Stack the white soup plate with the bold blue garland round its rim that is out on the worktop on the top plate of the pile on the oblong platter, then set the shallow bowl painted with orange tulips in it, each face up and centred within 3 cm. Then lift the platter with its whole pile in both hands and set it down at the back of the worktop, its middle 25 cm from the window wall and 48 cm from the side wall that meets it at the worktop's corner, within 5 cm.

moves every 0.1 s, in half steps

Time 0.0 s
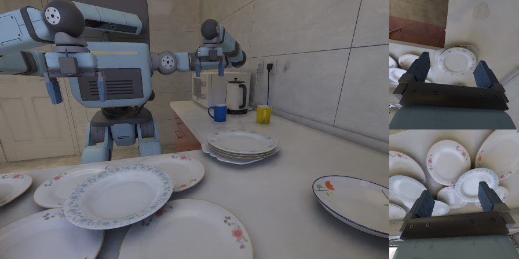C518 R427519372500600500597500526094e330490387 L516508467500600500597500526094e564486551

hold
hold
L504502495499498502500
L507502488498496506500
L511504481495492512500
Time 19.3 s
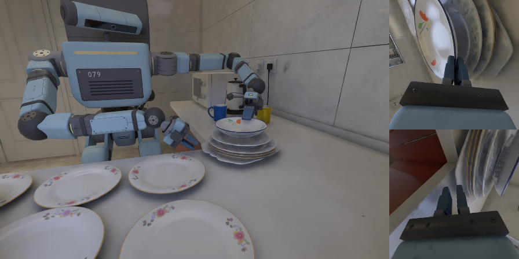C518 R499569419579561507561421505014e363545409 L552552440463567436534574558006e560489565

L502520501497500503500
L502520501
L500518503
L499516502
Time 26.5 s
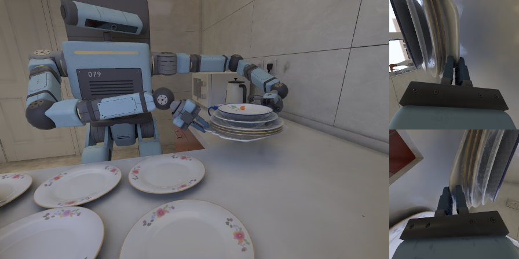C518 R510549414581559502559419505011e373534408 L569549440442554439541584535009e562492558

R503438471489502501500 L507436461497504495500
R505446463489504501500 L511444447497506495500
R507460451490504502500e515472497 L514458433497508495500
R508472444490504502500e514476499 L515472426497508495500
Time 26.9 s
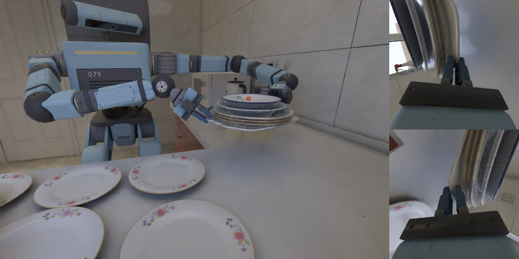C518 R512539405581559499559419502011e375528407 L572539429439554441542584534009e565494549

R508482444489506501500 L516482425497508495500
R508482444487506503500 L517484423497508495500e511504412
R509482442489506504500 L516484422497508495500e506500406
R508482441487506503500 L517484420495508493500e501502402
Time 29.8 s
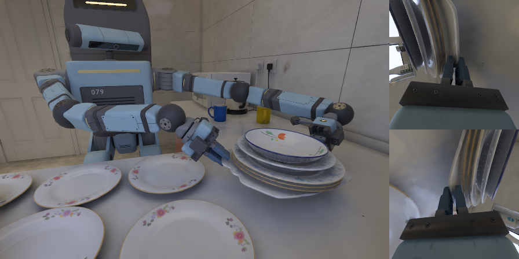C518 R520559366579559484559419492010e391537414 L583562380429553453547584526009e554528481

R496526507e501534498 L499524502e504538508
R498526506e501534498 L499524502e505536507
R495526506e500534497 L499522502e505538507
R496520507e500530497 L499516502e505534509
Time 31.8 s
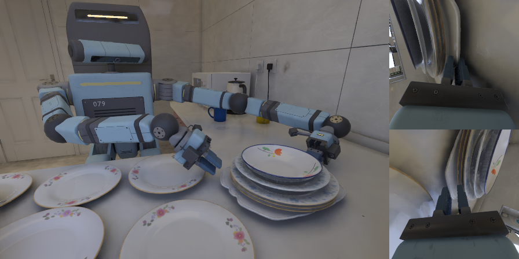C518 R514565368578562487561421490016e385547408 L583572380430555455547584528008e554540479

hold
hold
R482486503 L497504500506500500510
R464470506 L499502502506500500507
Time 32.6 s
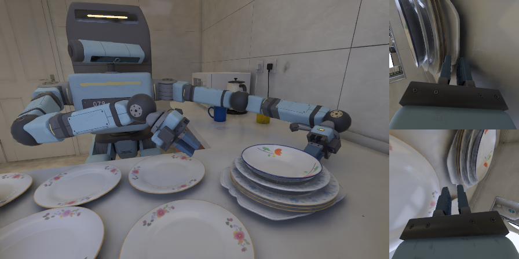C518 R499553371578562487561421490016e368545398 L585570383431557456549582530015e555538482

R433438512 L474474549507498480500
R437444510 L455476556509496474500e544468618
R447452507 L443474562512498471500e532462618
R458462506 L436472567512498471500
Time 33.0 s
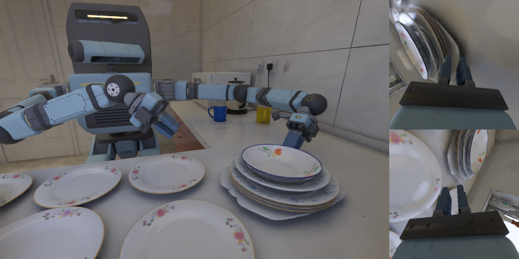C518 R485539373578562487561421490016e355541392 L575563397446574460564567537015e564532506

R476478503 L436474567512498471500
L437474562511498468500
L435478550511498468500
L434484536512496471500
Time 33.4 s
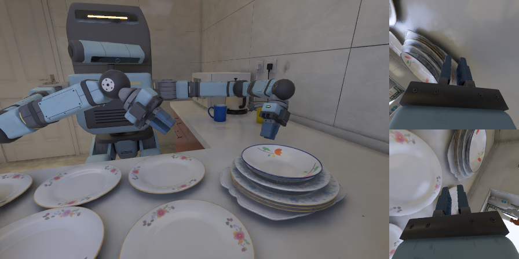C518 R483537374578562487561421490016e352540391 L560558409467588465577546543015e567528524

L432492519512496471500
L429500500512498471500
L429506482512498473500e498488462
L430512468511498475500e495484441
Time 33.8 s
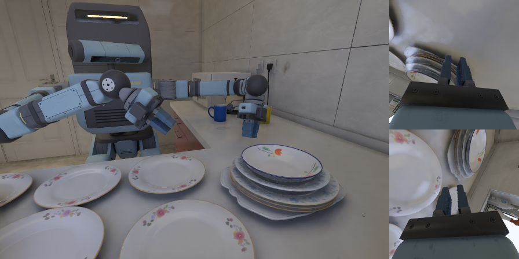C518 R483537374578562487561421490016e352540391 L545559408487595472584525549015e566526521

L434516460509498476500
L436518454507500480500
L439520454507500480500
R499500502 L441520455508498481500
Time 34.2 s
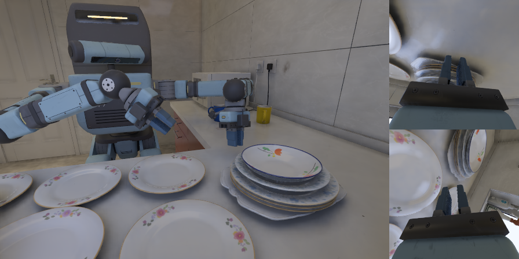C518 R483537374578562487561421490016e352540391 L533562400502597477586510550015e564524505

L448514462506498484500
L463510472503498487500
L479506485
L492502494501500498500
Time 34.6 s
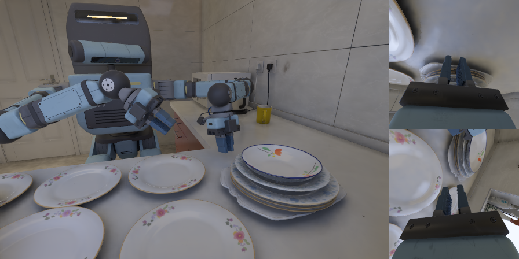C518 R483538374578562487561421490016e352541391 L524565394512597481586500551015e561523494

hold
hold
R500500500500500500540 L500512494500502500518
R500500500500500500540 L500524487
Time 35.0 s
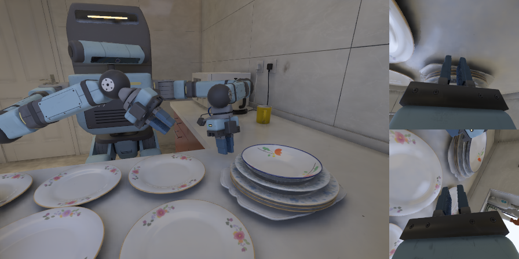C518 R482537374578562487561421490016e352541391 L524566393512597481586500551017e560524493

R501500498500500500540 L501530483500502500500
R500500500500500500540 L501530483
R500500500500500500540 L501530483500502500500
R500500500500500500536 L503528481
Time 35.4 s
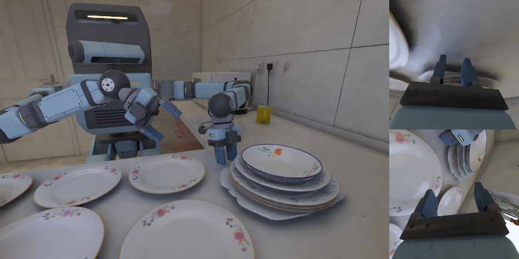C518 R483537374578562487561421490079e352540391 L524572389511598481587500550033e559526490

L503518481500502500500e494502485
Re502504501 L504508480e496496483
L511500481
L518500481
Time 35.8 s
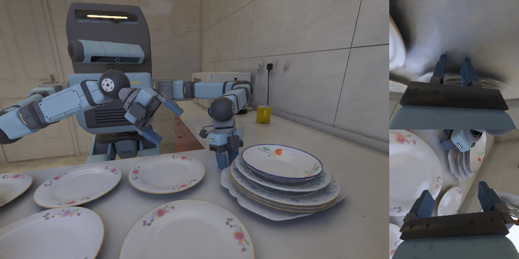C518 R482537374578562487561421490094e353541391 L525575386511598481587500549033e558526487

L526500478
L528500479
L528500479
L528500479
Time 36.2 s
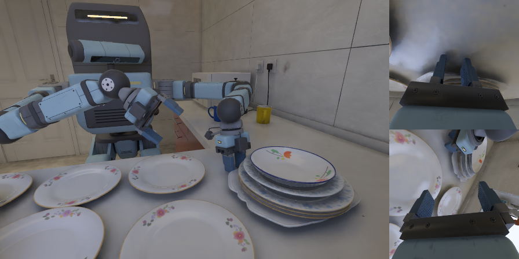C518 R482537374578562487561421490094e353541391 L530575381511598481587500549033e557527485

L527500481
L524500484
L516500490
L509500495
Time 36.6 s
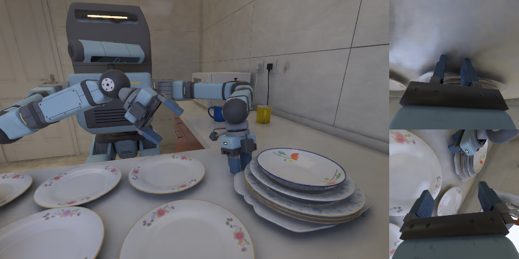C518 R482537374578562487561421490094e353541391 L533575379511598481587500549033e557527484

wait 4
R501502498
hold
R503502500
hold
R501502498
L506498500
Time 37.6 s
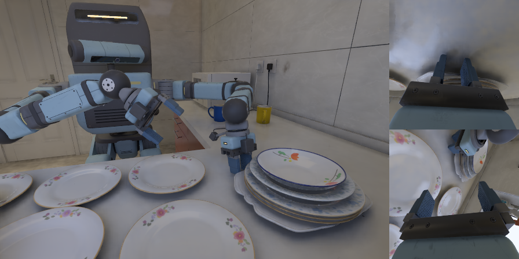C518 R483537374578562487561421490094e353541392 L533575379511598481587500549033e557527483

L499492510
L492480522
L481458531
L478442536e511474530
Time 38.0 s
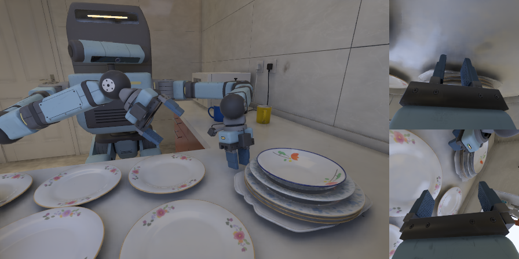C518 R483538374578562487561421490094e353541391 L532570383511597481587500549033e558525487

L477434540e509472526
L478430539e510474529
L479432537
L480438536
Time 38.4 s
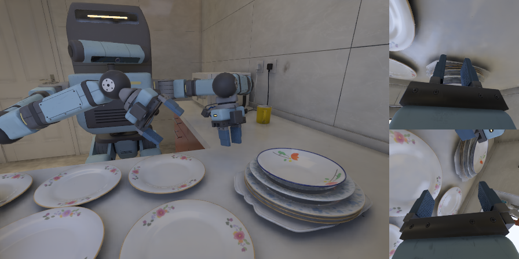C518 R483538374578562487561421490094e353541392 L527557390511597480587500549033e560520493

L485450527
L489466517
L494484508
hold
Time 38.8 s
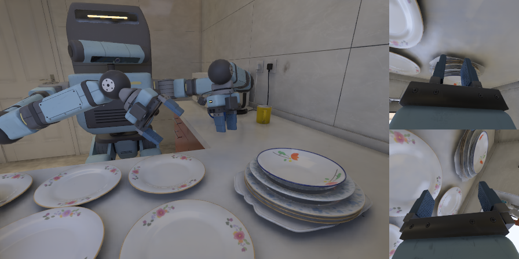C518 R483538374578562487561421490094e353541391 L524547396511597481587500549033e560517495

hold
hold
L500500500500500500540
L500500500500500500540
L500500500500500500540
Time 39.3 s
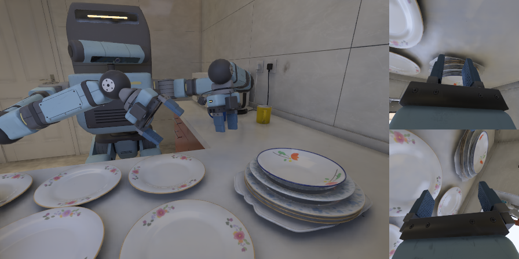C518 R483538374578562487561421490094e353541391 L524547396511597481587500549050e560517495

L500500500500500500540
L500500500500500500533
hold
hold
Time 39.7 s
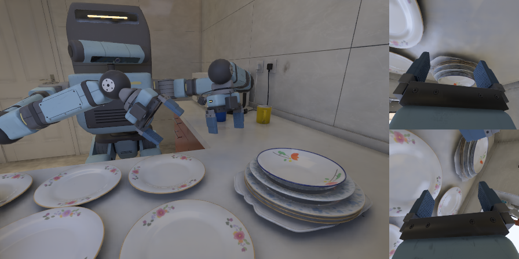C518 R483538374578562487561421490094e353541391 L524547396511597481587500549094e560517495

hold
hold
hold
hold
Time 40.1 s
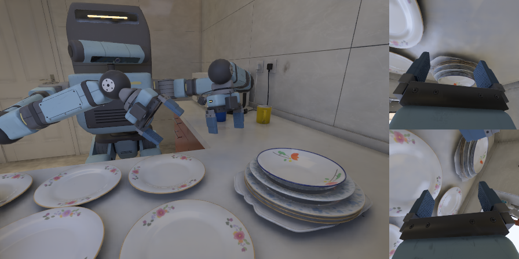C518 R483538374578562487561421490094e353541391 L524547396511597481587500549094e560517495

hold
hold
hold
hold
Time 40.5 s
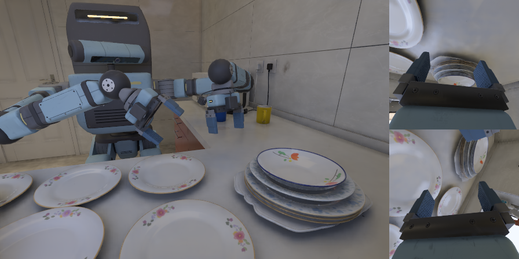C518 R483538374578562487561421490094e353541391 L524547396511597481587500549094e560517495

done
